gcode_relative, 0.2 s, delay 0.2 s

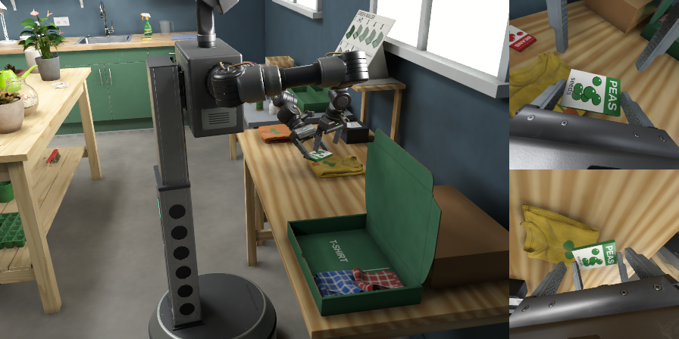R 490 -54 969, -12 23 -97, -89 -45 0, 108. L 469 -12 921, 35 -70 -62, -90 -44 0, 98. Base. Camera -238 -1686 1658, 23 88 -41, 96 -27 -2

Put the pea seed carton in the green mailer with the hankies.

T1 G91 G1 X-0.4 Y1.5 Z-9.7
T2 G91 G1 X0.0 Y0.0 Z0.0 A0.0 B0.0 C0.0 S93.2
